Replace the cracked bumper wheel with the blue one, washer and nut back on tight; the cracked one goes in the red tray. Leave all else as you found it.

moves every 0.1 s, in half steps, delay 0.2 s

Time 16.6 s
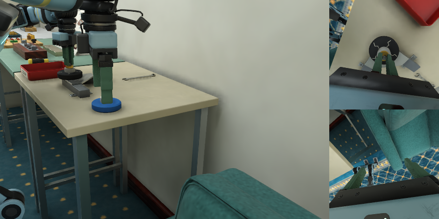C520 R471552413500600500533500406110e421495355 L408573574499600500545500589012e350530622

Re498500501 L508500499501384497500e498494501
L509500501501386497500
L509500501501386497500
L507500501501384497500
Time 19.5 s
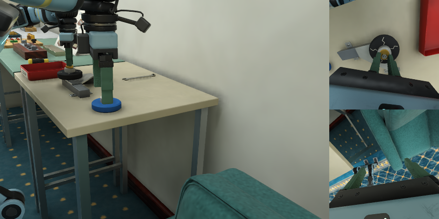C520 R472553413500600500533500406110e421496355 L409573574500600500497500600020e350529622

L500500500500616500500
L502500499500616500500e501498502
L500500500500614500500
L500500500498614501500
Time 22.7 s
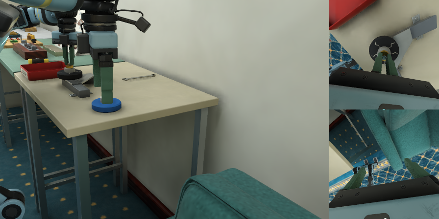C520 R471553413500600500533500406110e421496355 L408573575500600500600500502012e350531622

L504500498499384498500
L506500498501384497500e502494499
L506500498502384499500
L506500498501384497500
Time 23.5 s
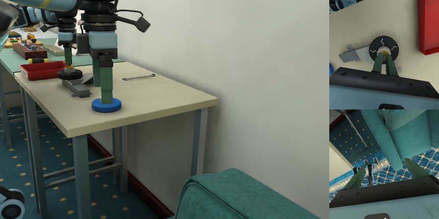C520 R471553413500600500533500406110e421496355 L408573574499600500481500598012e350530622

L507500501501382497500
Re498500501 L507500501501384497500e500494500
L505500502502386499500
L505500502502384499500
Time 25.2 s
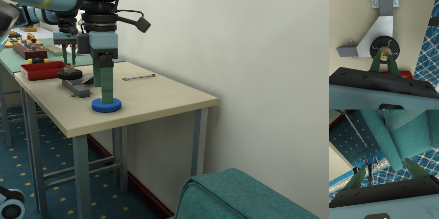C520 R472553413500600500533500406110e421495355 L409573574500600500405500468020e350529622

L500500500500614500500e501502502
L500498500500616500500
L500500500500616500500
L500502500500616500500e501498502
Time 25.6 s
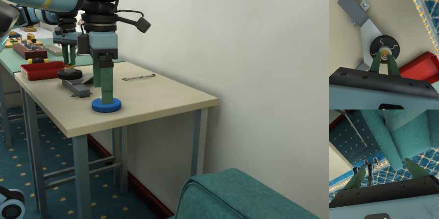C520 R472553413500600500533500406110e421496355 L409573574500600500410500543020e350529622

L500500500500616500500
L500498500500616500500
L500500500498614501500
L500500500498614501500
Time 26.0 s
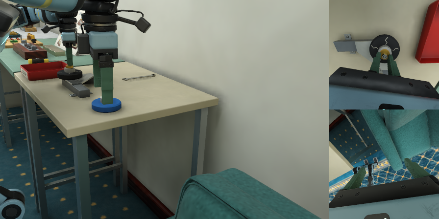C520 R472553413500600500533500406110e421496355 L409573574500600500476500597020e350529622

L498500501500614500500e498498501
L500500500500616500500
L500500500500618500500
L500502500500616500500
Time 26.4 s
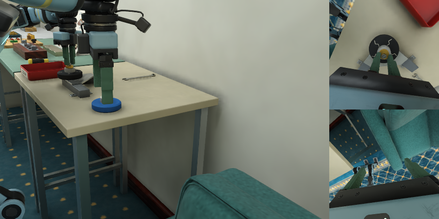C520 R472553413500600500533500406110e421496355 L409573574500600500558500581020e350530622

L500500500500616500500e500498500
L500500500498614501500
L500500500498614501500
L498502501500616500500
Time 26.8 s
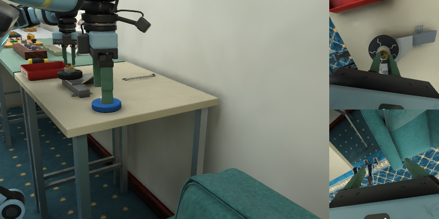C520 R472552413500600500533500406110e421496355 L409572574500600500600500496020e350530622

L500500500500616500500
L500500500500614500500e502496499
L500500500500616500500
L500498500500614500500
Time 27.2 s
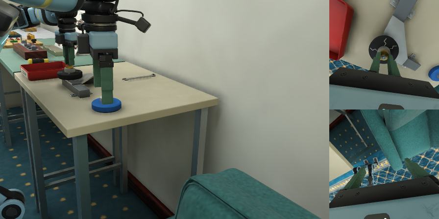C520 R472553413500600500533500406110e421496355 L409573574500600500570500428020e350532622

L498500501500606500500
L501500502500566500500
L500500500500524500500
hold
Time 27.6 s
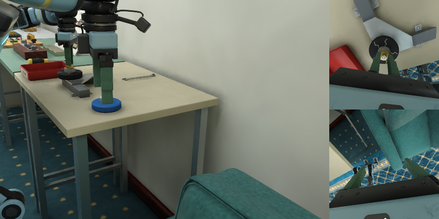C520 R472553413500600500533500406110e421496355 L409573574500600500492500400020e350532622

hold
L500500500500498500480
hold
hold
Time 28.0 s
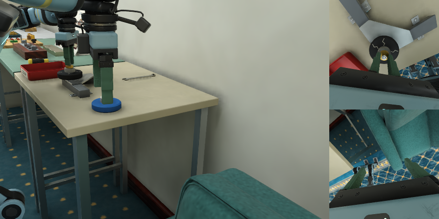C520 R472553413500600500533500406110e421496355 L409573574500600500481500402020e350532622

hold
L500500500500492500500
L501500502500452500500
L500500500500408500500e498494501
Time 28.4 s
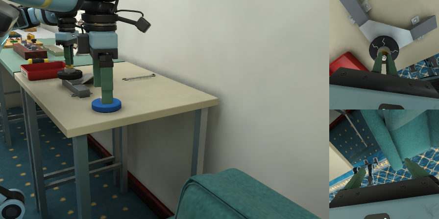C520 R472553413500600500533500406110e421496355 L409573574500600500482500402012e350532622

L500500500500390500500
L500500500500386500500
L500500500500384500500e498496501
L502500499500384500500
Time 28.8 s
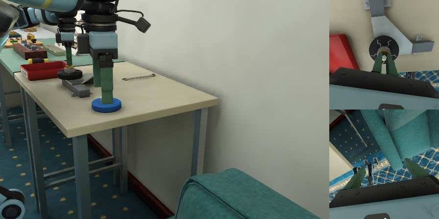C520 R471553413500600500533500406110e421496355 L409572574500600500538500407012e350531622

L501500497500384500500
L501500497500386500500
L501500497500386500500e500492500
L503500497500384500500
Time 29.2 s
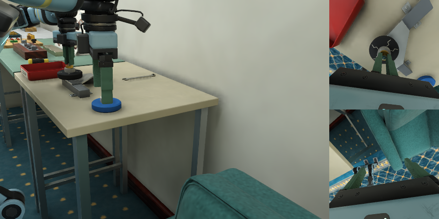C520 R471553413500600500533500406110e421496355 L408572574500600500595500470012e350531622

L504500498499384498500
L504500498501384497500
L506500498502384499500
L506500498500384500500e501494502
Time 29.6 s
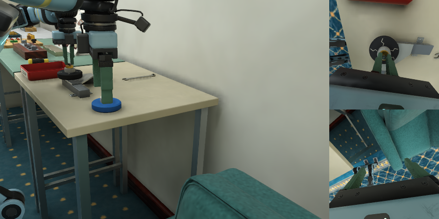C520 R471552413500600500533500406110e421496355 L408572574500600500585500553012e350530622

L506500498501384497500
L506500499501386497500
L506500499501384497500
L506500499501386497500e500494500
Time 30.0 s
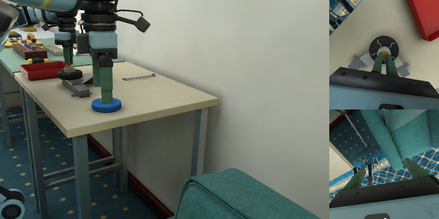C520 R471553413500600500533500406110e421496355 L408572574499600500513500599012e350530622

L506500499501384497500
L507500501501384497500
L507500501502386499500
Re498500501 L505500502502386499500e500492500
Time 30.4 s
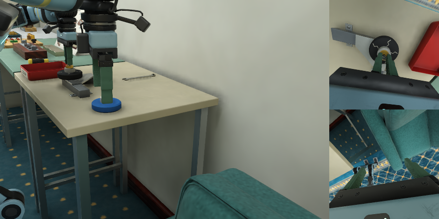C520 R471552413500600500533500406110e421496355 L408572574499600500433500574012e350529622

L505500502502384499500
L505500502501390497500
L505500502502432499500
L503500503502476499500
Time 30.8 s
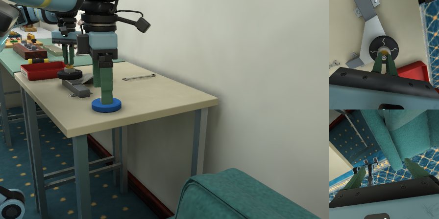C520 R471553413500600500533500406110e421496355 L408572574499600500400499496012e350528622

hold
hold
L503500501501500497510
L503500501501500497508
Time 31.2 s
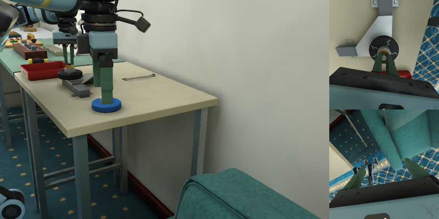C520 R471553413500600500533500406110e421496355 L408572574500600500406499467012e350529622

L503500501
hold
L500500500500528500500
L500500500500574500500
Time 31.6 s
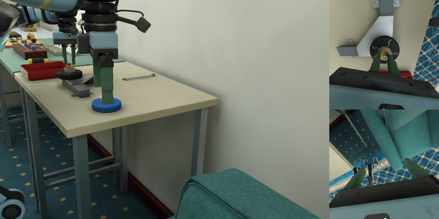C520 R472553413500600500533500406110e421496355 L409572574501600500406501466020e350529622

L500500500501604502500e503500501
L500500500501612502500
L500500500498616501500
L500502500498616501500e498500501
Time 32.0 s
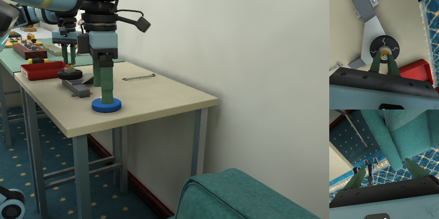C520 R472552413500600500533500406110e421495355 L409572574500600501403500523020e350529622

Re502506499 L500500500500616500500
L500500500500614500500
L500500500500614500500e497500503
L500500500500616500500
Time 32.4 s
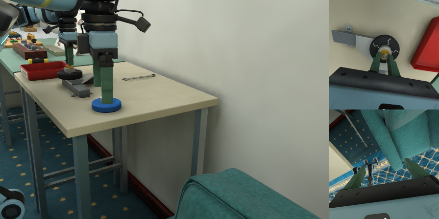C520 R471553413500600500533500406110e421496355 L409572574500600500455500589020e350529622

L500500500498618501500
L500500500498616501500
L500500500500616500500
L500500500500616500500e497498503
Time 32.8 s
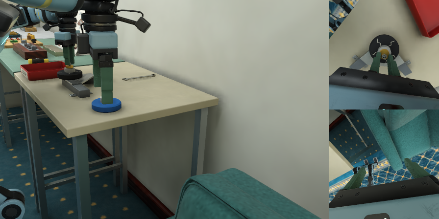C520 R471553413500600500533500406110e421496355 L409572574500600500540500592020e350530622

L500500500498616501500
L498500501498614501500
L498500501500614500500
L501500502500614500500e500496500
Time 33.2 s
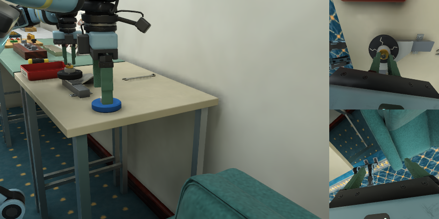C520 R472553413500600500533500406110e421497355 L409572574500600500596500528020e350530622

L500500500500616500500
L500500500500616500500
L500502500500614500500
L502500499500616500500
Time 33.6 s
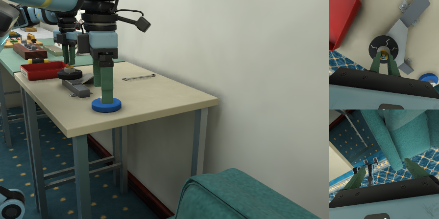C520 R472553413500600500533500406110e421496355 L409572574500600500583500445020e350530622

L500500500498616501500e500500500
L500500500498616501500
L498500501500590500500
L500500500500542500500
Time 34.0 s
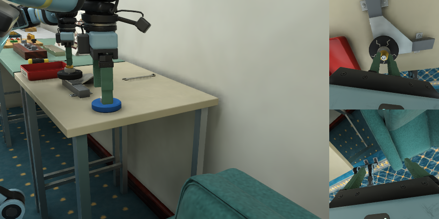C520 R472553413500600500533500406110e421496355 L409572574500600500512500401020e350532622

L500500500500510500500
L500500500
hold
L500500500500500500480
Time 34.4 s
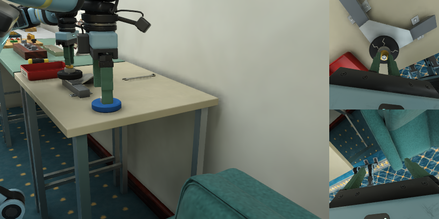C520 R472553413500600500533500406110e421496355 L409572574500600500481500402020e350532622

hold
hold
hold
L501500502500472500500
L501500502502426499500
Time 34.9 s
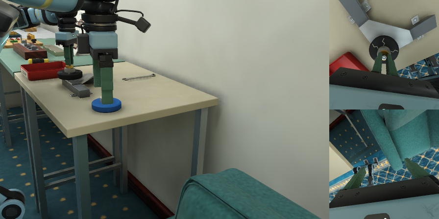C520 R472553413500600500533500406110e421496355 L409572574500600500481500402012e350532622

L500500500502396499500e500492500
L500500500500386500500
L500500500500386500500
L502500499500384500500
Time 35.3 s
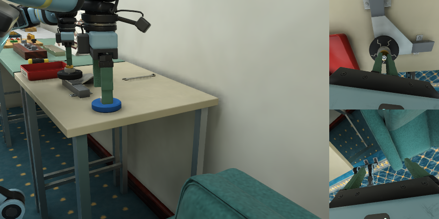C520 R472553413500600500533500406110e421496355 L409572574500600500538500407012e350531622

L502500499500384500500e500494500
L502500499500386500500
L501500497500384500500
L503500497502386499500
